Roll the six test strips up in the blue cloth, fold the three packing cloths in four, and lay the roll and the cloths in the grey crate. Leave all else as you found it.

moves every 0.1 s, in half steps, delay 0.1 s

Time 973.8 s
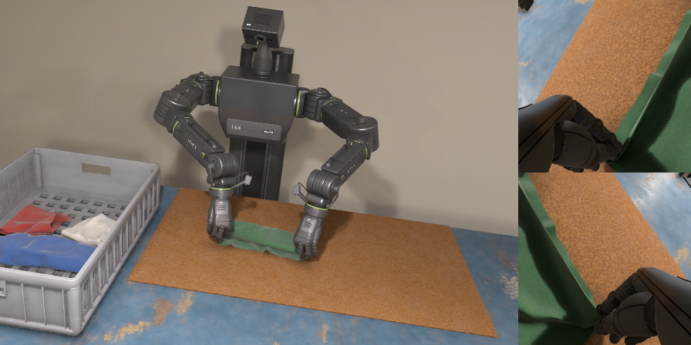C524 R494692569493594534519534408000t509538605i519542605m501542607r490538602l477540592e444625633 L551692559516594530545466583000t513462604i521462604m506459607r489462603l476460592e590627629

hold
R499500502503502500500 L497498498500502500500
R499502502506502502500 L497500493
R498502499509502501500 L494500491500504500500
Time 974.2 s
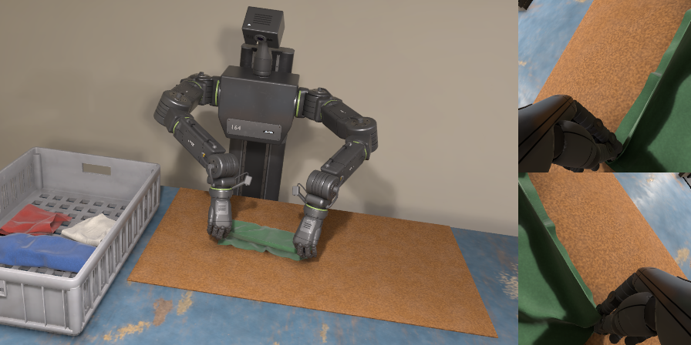C524 R494692569493594534518534408000t509538605i519542605m501542607r490538602l477540592e445625633 L550692558516594530545466583000t513462604i521462604m506459607r489462603l476460592e589628629

R498502499509502501500 L494502491
R500502500509502501500 L494502491501504498500
R499502502509504501500 L494502491
R499502502509504501500 L494500491501502498500
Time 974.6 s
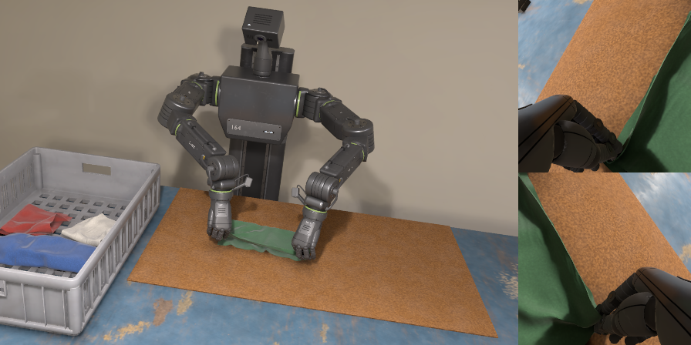C524 R494693569493592539517539410000t509538605i519542605m501542607r490538602l477540592e448627632 L550693556517594530546465582000t513462604i521462604m506459607r489462603l476460592e586629628

L496500492500502500500
R499500502504502501500 L498498496500502500500
L498498499
R499498502502500501500
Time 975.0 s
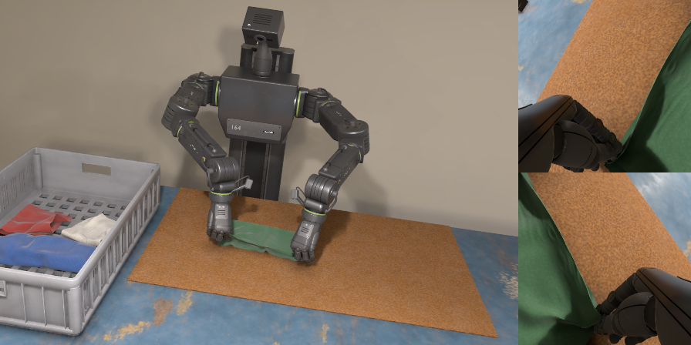C524 R494693569493590543515543411000t509538605i519542605m501542607r490538602l477540592e451628632 L549693554518594531547465581000t513462604i521462604m506459607r489462603l476460592e583630627

hold
hold
hold
hold
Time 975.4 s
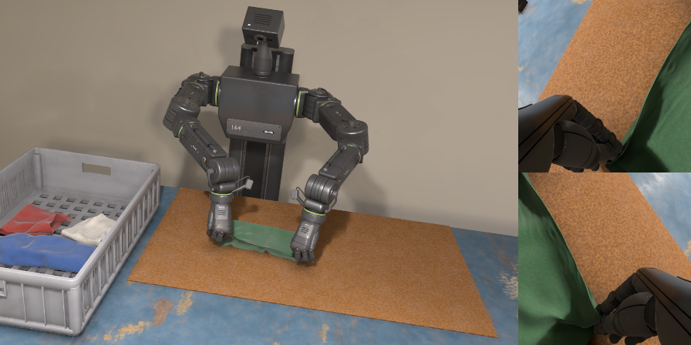C524 R494693569493590544515544411000t509538605i519542605m501542607r490538602l477540592e452629632 L549693554518594531548465581000t513462604i521462604m506459607r489462603l476460592e582630626

R497498500497500500500t506524489i497487494m503491495r500501500l499501500 L499498502t502484493i495508497m498508496r500499500
R498498499496500499500t504510496i498498499m502500498r499507501l498506501 L500496497497500500500t501496497i497499500m498500498r499493501l498493501
R498496496494500498500t503487500i499514500m501516500r498520501l498520501 L501496496496500502500t500514501i497484502m498485500r499478502l498483501
R499496494494500498500t504477500i500520500m501521498r500525500l500525500 L501496496496500502500t501522501i499477502m500477499r499477501l500474500
R499494494494500498500t503471500i499521498m501517498r500518500 L501496496496500502500t501526500i499478500m499480499r500482499l502480499
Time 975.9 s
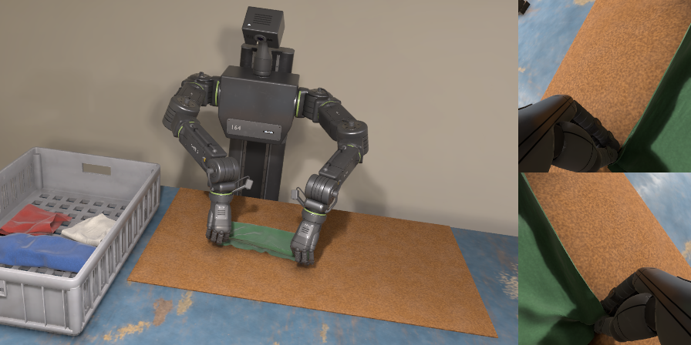C524 R494693568493591541515542410002t511536604i518549606m502551607r488550603l475552593e451628632 L549693553517594529548466581002t513468604i519454606m504451607r488448604l474448593e582630626

R501494496493500500500m501512499r501508499 L501496496496500502500t500516499i499485498m499487498r502491498
R501496496t500492500m500505500r501505499l501504499 L499496494496500502500t500507499i499493499r501495498
R501496496494500498500i500501500m500502500 L501496496496500502500m500498500
R501496496494500498500i500499501 L499496494496500502500r500499500
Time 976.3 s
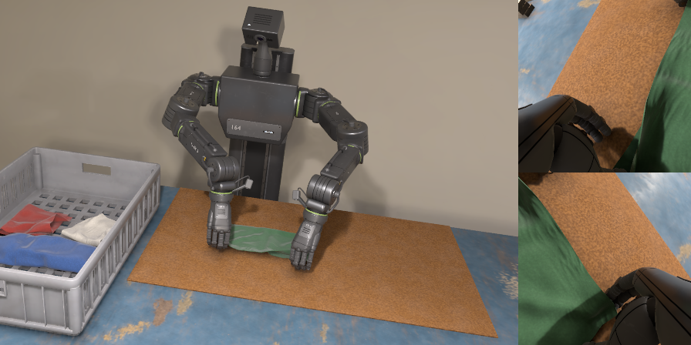C524 R494692566493592538515539409042t513512604i517567604m503566606r489565602l476567592e451628632 L549693552516595527548468582040t513487604i517434605m504434605r489435602l477433592e582631626

R499496494494500498500 L501496496496500502500
R499494494493500500500 L499496494496500502500
R499494494 L501496496496500502500
R501494496494500498500 L501496496496500502500
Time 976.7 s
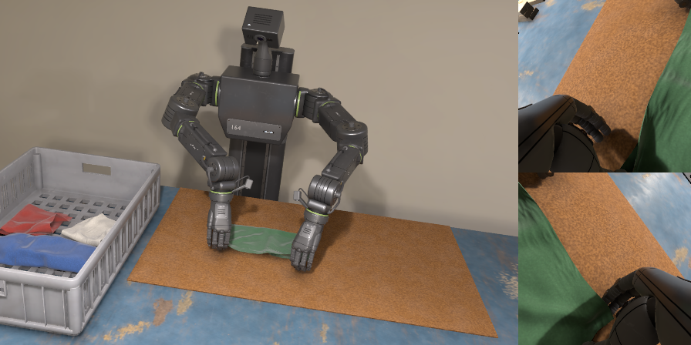C524 R494692565494594535515535408040t513513605i517566605m503566605r490566602l477567592e451628632 L549692550515596525549471582041t513488604i517434606m504434605r489434602l477433592e582631626

R501496496494500498500 L501494496496500502500
R501496496494500498500 L499494494493500503500
R498496496493500500500 L499494494
R498494499494500498500 L500496497496500502500
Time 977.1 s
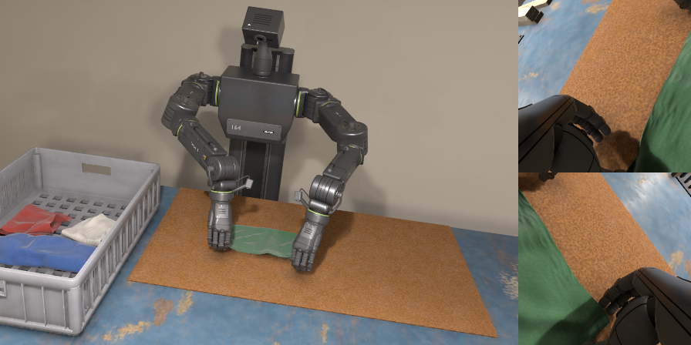C524 R495691563495595532516532407040t513513605i517566605m503566605r490566602l477567592e450628632 L550692549513596523549474583041t513488604i517434606m504434605r489434602l477433592e582631626

R499492502494500498500 L500494500496500502500
hold
R498496503 L499496504
hold
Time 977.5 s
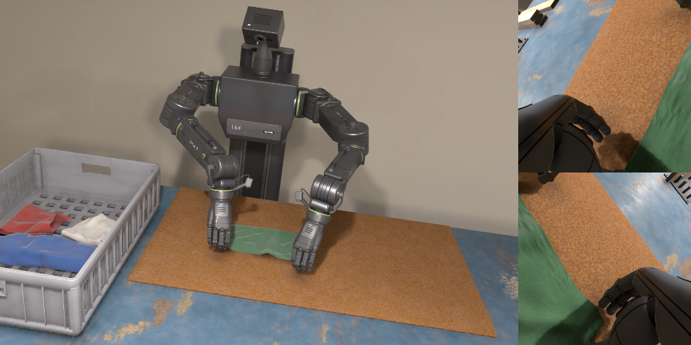C524 R495691563495596529516529406040t513513605i517566605m503566605r490566602l477567592e449627632 L550691548512597521549476584041t513488604i517434606m504434605r489434602l477433592e583631627

L499498504
hold
Rt500498500i500503500m500503500r500503500l500503500 Lt500502500i500497500m500497500r500497500l500496500
R498486503496496499500t500493500i500507500m500507500r500507500l500508500 L499490504t500504500i500495500m500495500r500495500
R497474505493492500500m500507500 L498482506496498502500i500496500l500496500
R493456507488484496500 L496468509493496503500
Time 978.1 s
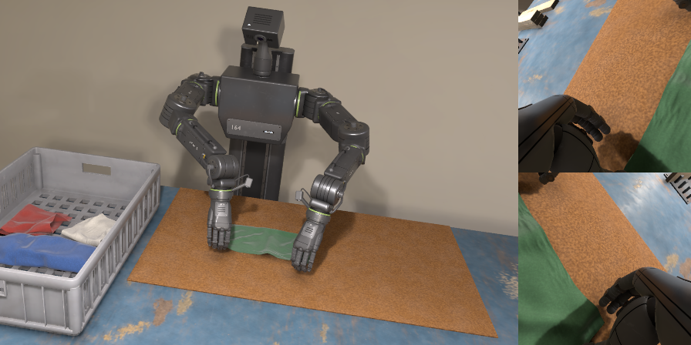C524 R495690563495596529516529406046t513510605i517569605m503569605r490569602l476572592e448627632 L550691548512597521549476584045t513489604i517431606m504432605r489431602l477429592e583631627

R489448512486476495500 L492460514491494506500
R488448516485468494500e448470512 L486458527489492505500e538464515
R486456520487464494500e450476511 L479462539488492506500
R485464521489464492500 L473474552489492505500
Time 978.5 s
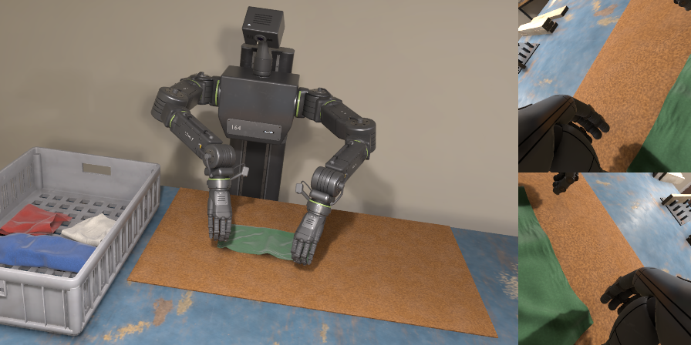C524 R493683564494598520529521407054t513506605i517573605m503573605r490573602l477575592e441622634 L549685550509598516547481586049t513491604i517430606m504430605r489429602l476428592e589627629

R484470523489462492500 L468482558491492506500
R484474523489462492500 L467490560492490504500
R484476523490462493500 L466492562492492504500
R484478523492462494500 L466492562492492504500
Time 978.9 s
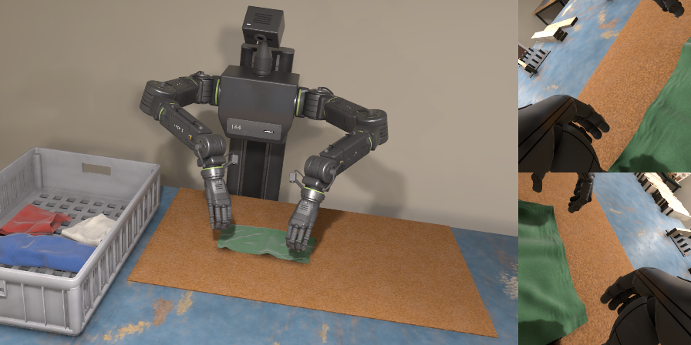C524 R491677567495599512550513414054t513506605i517573605m503573605r490573602l477575592e431619637 L544682558506599511543488589049t513491604i517430606m504430605r489429602l476428592e597621633

R484478523492462494500 L466494562492492504500
R485478524493462493500 L467494560491492506500
R485480524493462493500 L467494560492492504500e514486512
R487480522493462493500 L469496561492492504500
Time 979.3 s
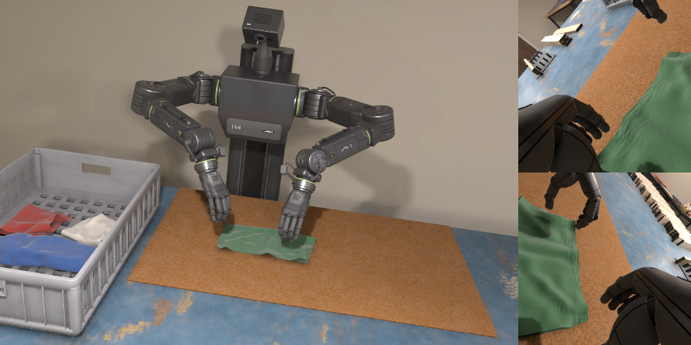C524 R489674570496600506568507427054t513506605i517573605m503573605r490573602l477575592e424621639 L538681568503600505539494592049t513491604i517430606m504430605r489429602l476428592e602619636

R487482522493460495500e479514509 L469498561492490504500
R489482522495460497500e487512505 L471502562492490504500
R491486523497460498500e488512506 L472506561492492504500
R494486523498460496500e493516503 L477512557493492503500
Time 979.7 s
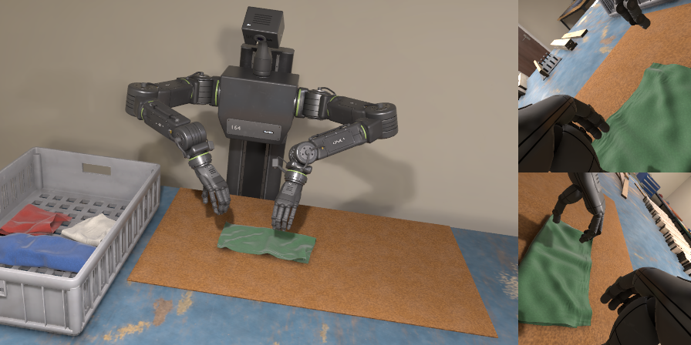C524 R486671574499600501583502445054t513506605i517573605m503573605r490573602l477575592e419623641 L533681578500600500534500594049t513491604i517430606m504430605r489429602l477428592e604617638

R495488521500462497500e501512498 L480518552493494503500
R496490519501464498500 L486522541496494502500
R499494519500466500500 L490528532496496502500
R498492516500472500500 L493526520
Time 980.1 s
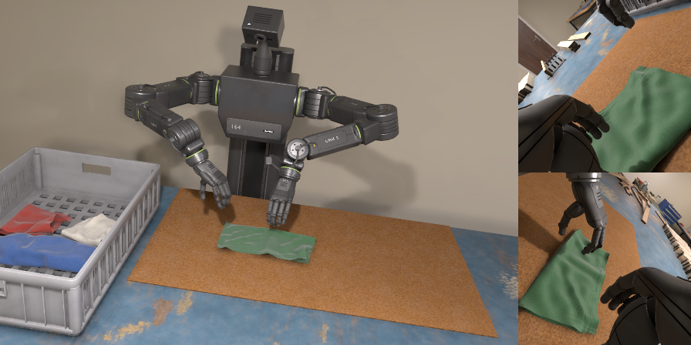C524 R485669577500600500594500466054t513506605i517573605m503573605r490573602l477575592e418625642 L529684587499600496530504595049t513491604i517430606m504430605r489429602l477428592e605619638

R500494514500476500500 L496526512
R496496512500482500500 L498522506
R499498509500488500500 L499516502
R498498506500494500500
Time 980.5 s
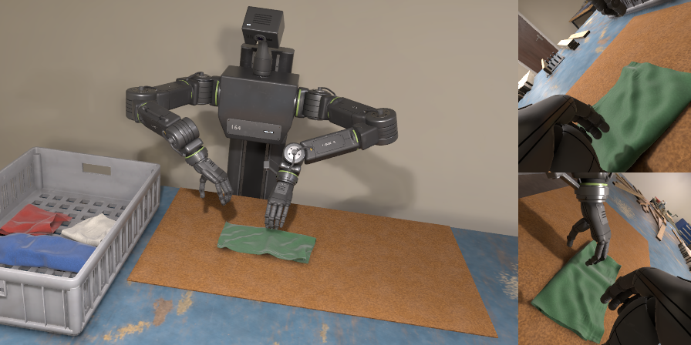C524 R485668579500600500598500481054t513506605i517573605m503573605r490573602l477575592e419626641 L528688590498600495529506596049t513491604i517430606m504430605r489429602l477428592e605622638

hold
hold
R500498503
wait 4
R502498501
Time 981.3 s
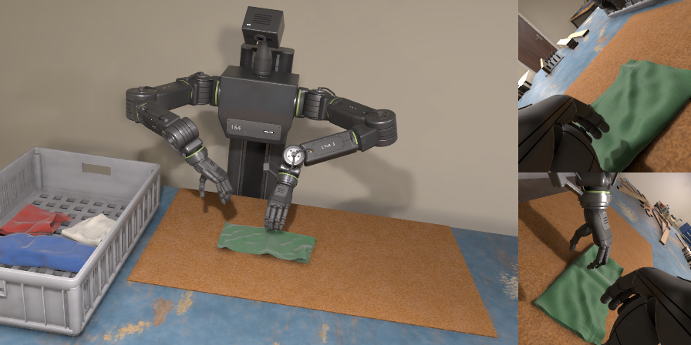C524 R485668580500600500599500483054t513506605i517573605m503573605r490573602l477575592e419627641 L528689589498600495529506596049t513491604i517430606m504430605r489429602l477428592e604623638

hold
hold
R500500503
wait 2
L500508503
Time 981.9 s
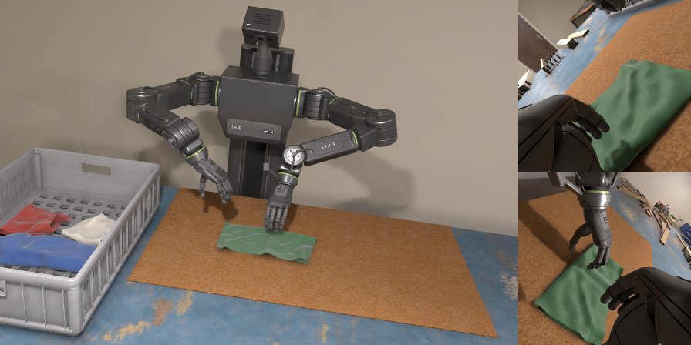C524 R486668579500600500599500483054t513506605i517573605m503573605r490573602l477575592e419627641 L528689589498600495529506596049t513491604i517430606m504430605r489429602l477428592e604623638

L500514503
L499522502
L499522502
L498522503
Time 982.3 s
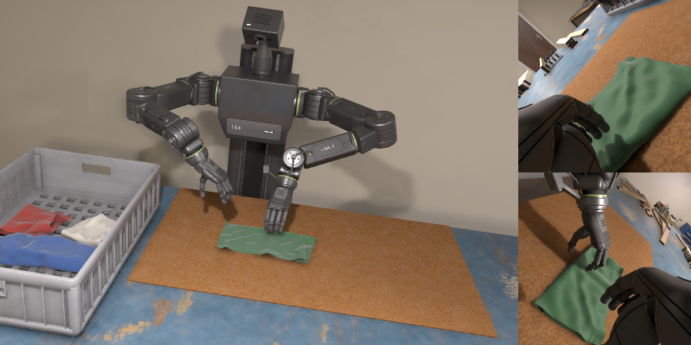C524 R486668579500600500599500483054t513506605i517573605m503573605r490573602l477575592e419627641 L528692589498600495529506596049t513491604i517430606m504430605r489429602l477428592e604624637

L499518502
L499512502
hold
hold
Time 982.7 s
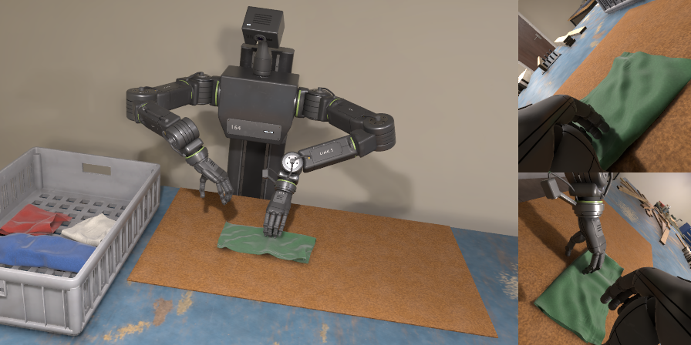C524 R486668579500600500599500483054t513506605i517573605m503573605r490573602l477575592e419627641 L528695589498600495529505596049t513491604i517430606m504430605r489429602l477428592e604626637

hold
Lt500501501
Lt500496501i500502500m500503500r500503500l500501500
Lt500494500i500505500m500505500r500505500l500504500
Lt500496500r500505500
L500500500497500500500t500496500i500505500m500505500r500505500l500503499
Lt500496500i500505500m500505500r500505500l500503499
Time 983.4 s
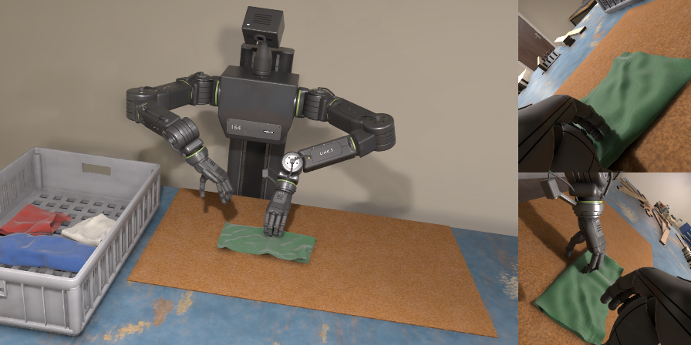C524 R486668580500600500599500483054t513506605i517573605m503573605r490573602l477575592e419627641 L528695590498600495529505596043t513489605i517433606m504434605r489433602l477431592e604626637

L500500500494500501500i500506500m500505500r500505500l500504500
Lt500495500i500506500m500505500r500506500l500506500
Lt500495500i500506500m500505500r500506500l500506500
L500502500497500500500i500506500m500505500r500506500l500505500
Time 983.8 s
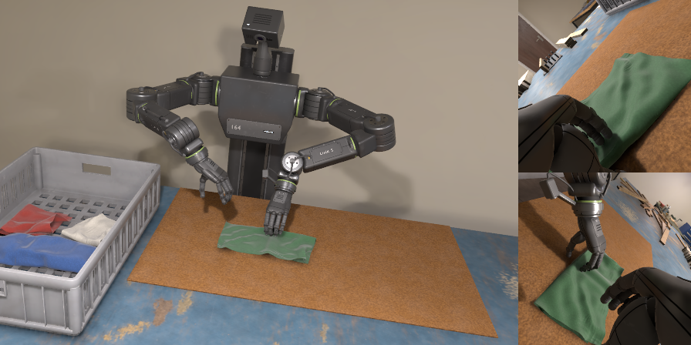C524 R486668580500600500599500483054t513506605i517573605m503573605r490573602l477575592e419627641 L528695589498600493529507595036t513489605i517440606m504440605r489440602l477436592e604627637

L498502499496500502500t500494500i500506500m500505500r500506500l500505500
Lt500494500i500506500m500505500r500506500l500505500
L498502499494498501500t500493500i500506500m500505500r500506500l500505500
Lt500492500i500506500m500505500r500506500l500505500
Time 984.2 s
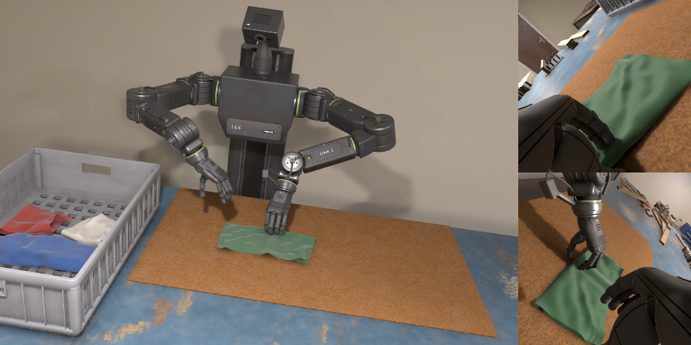C524 R486668580500600500599500483054t513506605i517573605m503573605r490573602l477575592e419627641 L528695589497600492529509595027t512487605i517447606m504446605r489447602l476443592e604627637

Lt500491500i500507500m499505500r500506500l500505500
L500504500497500500500t500490499i500507500m499505500r500506500l501505500
L501504498496500502500t500489499i500507499m500505500r500506500l501505500
Lt500490499i500507498m500506500r500506499l500505500
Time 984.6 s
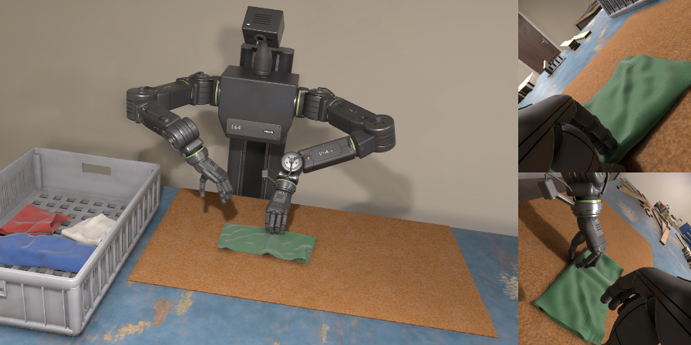C524 R485668580500600500599500483054t513506605i517573605m503573605r490573602l477575592e419627641 L528695589497599490528510595015t512481605i517455606m503452605r489455603l477449592e604628637

L500502500494500501500t500492499m500506499r500505499l500505500
Lt500492500m500506500l500505500
Lt500493500m500505500l500505500
L500502500497500500500t501492499l500505500
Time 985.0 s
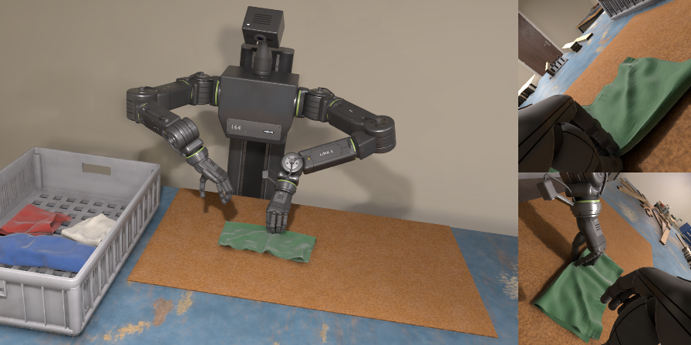C524 R486668580500600500599500483054t513506605i517573605m503573605r490573602l477575592e419627641 L528695589496599488528513595001t512474605i518461605m503459605r489461602l477455592e605628637

Lt501490499
L500502500496500502500t501490499
Lt501492498i500501500m501502499
L500504500496500499500t501487496i499505498m501504498
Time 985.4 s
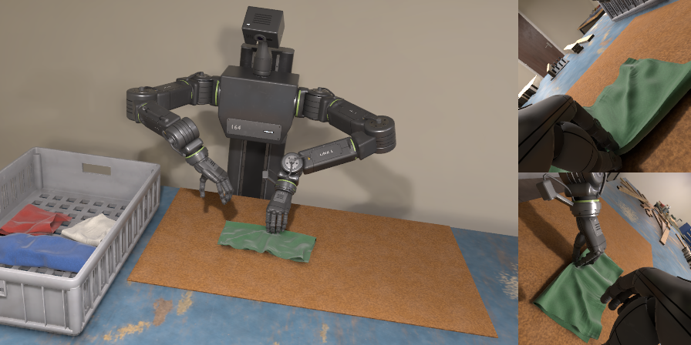C524 R485668580500600500599500483054t513506605i517573605m503573605r490573602l477575592e419627641 L528695589496599487528514595000t512471606i518459605m503461606r489461602l476460592e605629637

Lt502483494i499508497m501505497
hold
hold
Lt502481493i499508496
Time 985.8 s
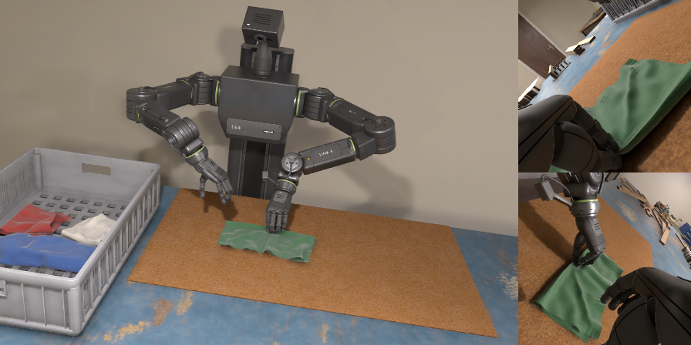C524 R485668580500600500599500483054t513506605i517573605m503573605r490573602l477575592e419627641 L528695588496599485528515595000t512471606i518459605m504461606r489461602l477460592e605629637

L500504500499500502500t502476491i499510496m500506497
Li498511495
L500502500t503477491
L500496503497502500500e501496498
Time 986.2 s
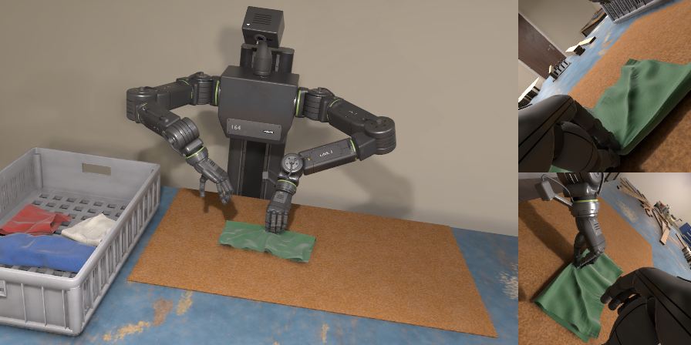C524 R486668580500600500599500483054t513506605i517573605m503573605r490573602l477575592e419627641 L528695588495599485528516595000t512468605i520459605m502461606r489461602l477460592e605629638

L500488503494502501500e503492502
L501482506492504501500
L501478506490504503500
L503478507490504503500m502507496
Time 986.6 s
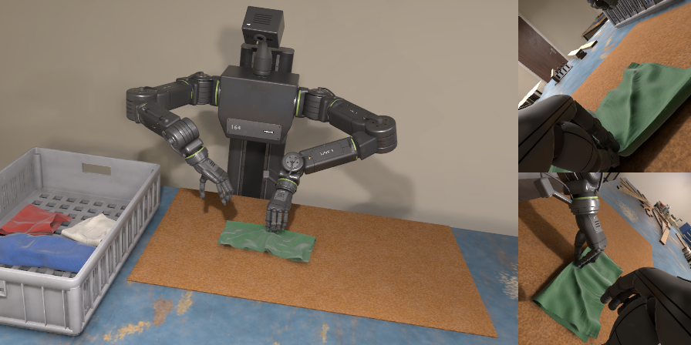C524 R486668579500600500599500483054t513506605i517573605m503573605r490573602l477575592e419627641 L528693588494598482529519594000t511468605i519459605m502460606r489461602l477460592e606628638

L501478506489502505500
L500478507489502505500
L501478506488504504500
L503478507489504502500
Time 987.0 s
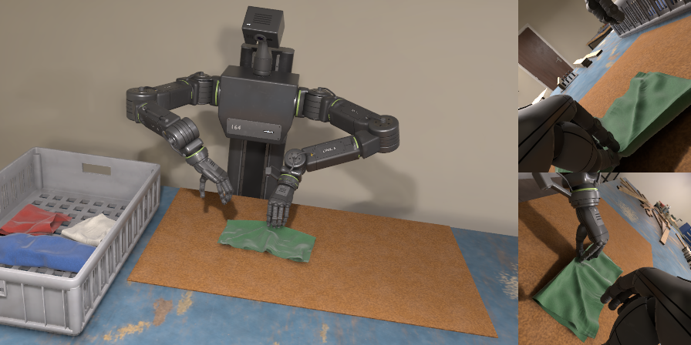C524 R486668579500600500599500483054t513506605i517573605m503573605r490573602l477575592e419627641 L528689589492597476530525592000t511468605i519459605m502461606r489461602l477460592e608628640

L501478506489504502500
L501478506489504505500
L500480507489506505500
L500480507489506505500
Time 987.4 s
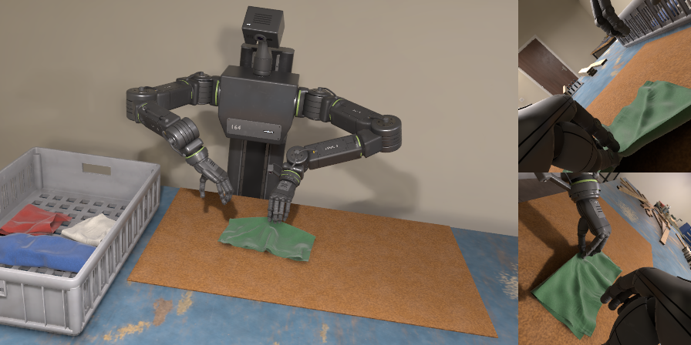C524 R486668579500600500599500483054t513506605i517573605m503573605r490573602l477575592e419627641 L528686589489595470532532589000t511468605i519459605m502461606r489461602l477460592e610629642

L501480506488504504500
L501478506489504505500
L501478506489504505500
L501478506489506505500
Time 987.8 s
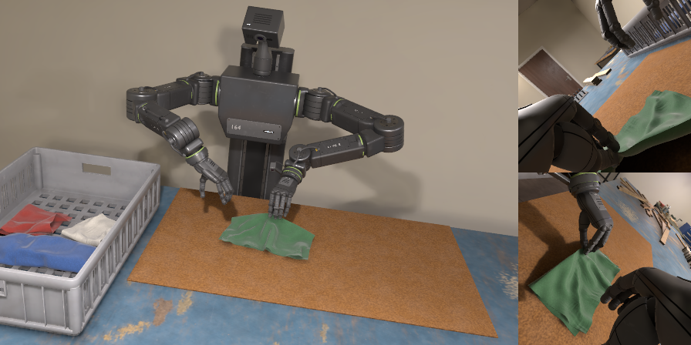C524 R486668579500600500599500483054t513506605i517573605m503573605r490573602l477575592e419627641 L528682590486592464534538586000t511468605i519459605m502461606r489461602l477460592e613629644

L500480507488506504500e510498510
L501480506488504504500
L501482506489504505500
hold
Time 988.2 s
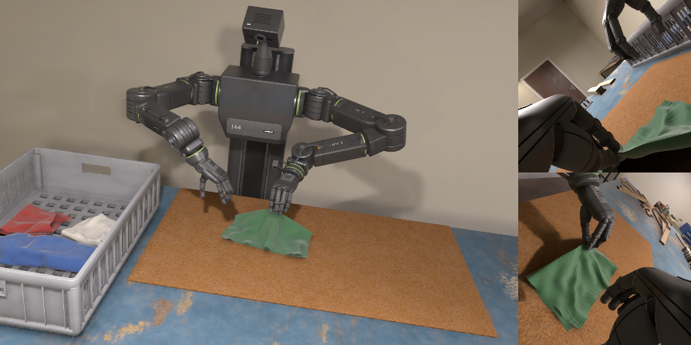C524 R486668579500600500599500483054t513506605i517573605m503573605r490573602l477575592e419626641 L528679591483589459535545582000t511468605i519459605m502461606r489461602l477460592e615629646

hold
hold
hold
L499490502
L499482502
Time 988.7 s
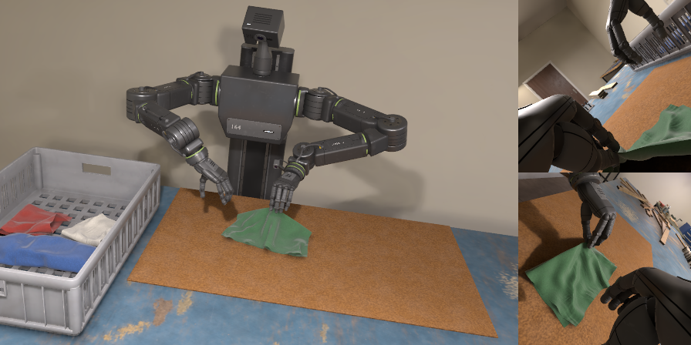C524 R486668579500600500599500483054t513506605i517573605m503573605r490573602l477575592e419626641 L528678591481588457535547581000t511468605i519459605m502461606r489461602l477460592e616629647

L499476502500502500500
L500474500
L500474500501504498500
L500474500
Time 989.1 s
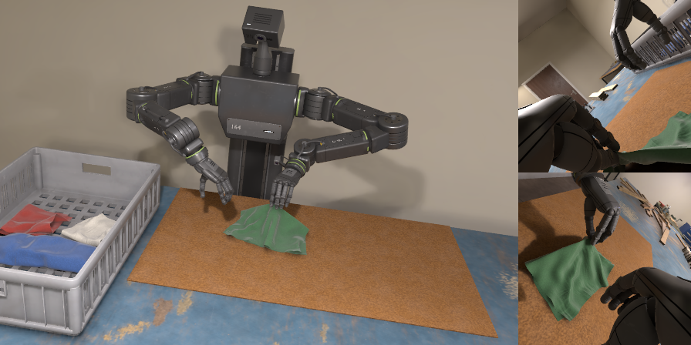C524 R486668579500600500599500483054t513506605i517573605m503573605r490573602l477575592e419626641 L528674591481588457536547581000t511468605i519459605m502461606r489461602l477460592e616628647

L500472500
L499474502500502500500
L499476502
L499480502501502498500
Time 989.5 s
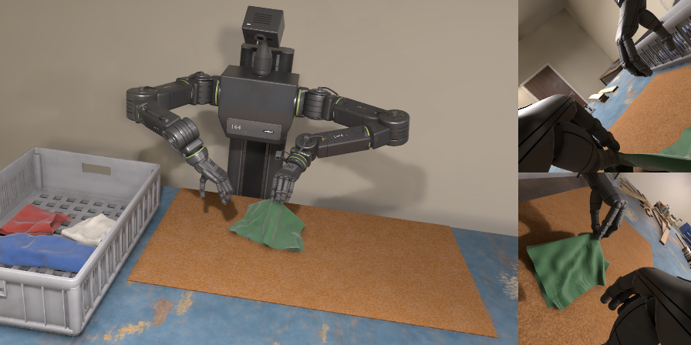C524 R486668579500600500599500483054t513506605i517573605m503573605r490573602l477575592e419626641 L528670590480589458537546580000t511468605i519459605m502461606r489461602l477460592e617625648

L499486502
hold
hold
hold
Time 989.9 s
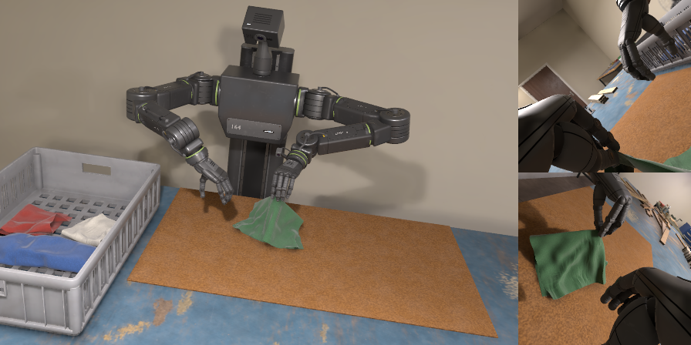C524 R486668579500600500599500483054t513506605i517573605m503573605r490573602l477575592e419626641 L528668590481589459538545581000t511468605i519459605m502461606r489461602l477460592e617624648

hold
R510498500t500501500r500498500l500497500
R521500498500502500500t500507500i500497500m500498500
R537500497500504500500t500502500i500498500l500499500
R543502494503508500500t500506500i500497500m500498500
R550502491503508500500t500498500i501500500
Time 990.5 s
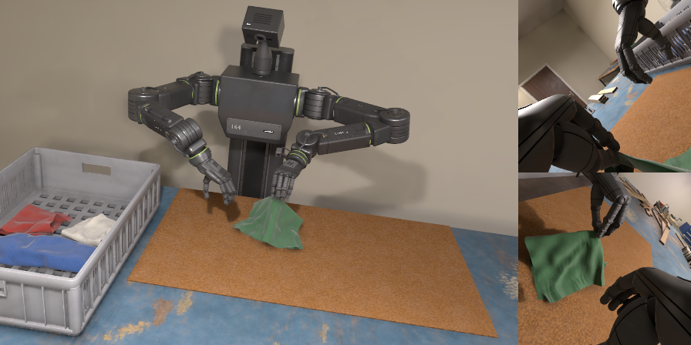C524 R489668579500600500598500482049t513510605i517571605m503572605r490572602l477573592e421626640 L528668590481589459538545581000t511468605i519459605m502461606r489461602l477460592e617624648

R550502491501508498500
R552502493500508500500
R552502493500508500500
R552500493501508498500e545492485
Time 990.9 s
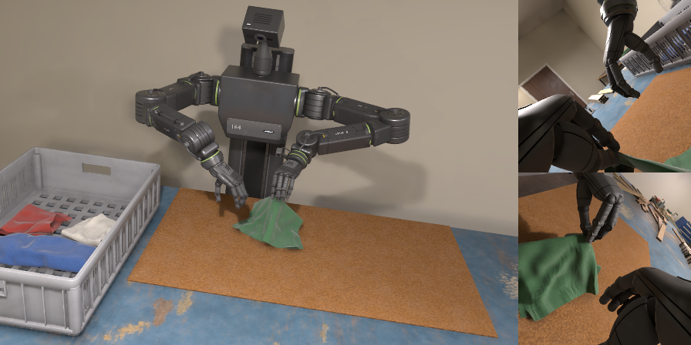C524 R497669577500600502597500478050t513508605i518571605m503571605r490571602l477573592e428627637 L528668590481589459538545581000t511468605i519459605m502461606r489461602l477460592e617624648

R552502493501508498500e544494487 Le497494498
R552502493501508498500
R551502494501508498500
R551504494503508500500
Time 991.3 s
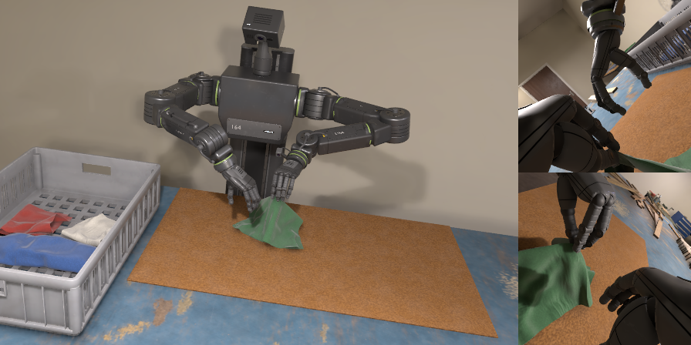C524 R506669575501600503596500473050t513508605i518571605m503571605r490571602l477573592e435626635 L528668590481589459538545581000t511468605i519459605m502461606r489461602l477460592e617623648

R550506496504508498500
R548510497507508497500
R549512500508510496500
R548516502511508495500 L499498502
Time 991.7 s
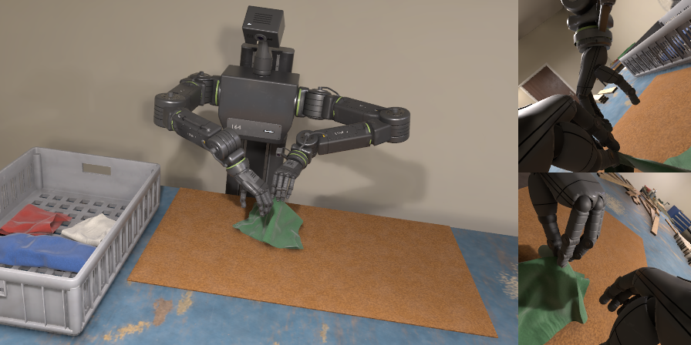C524 R515670574502600506595500468050t513508605i518571605m503571605r490571602l477573592e443626633 L528668590481589459538545581000t511468605i519459605m502461606r489461602l477460592e617623648

R544518504513508495500
R535524510516506494500
R522528513516504494500
R512526514515502493500
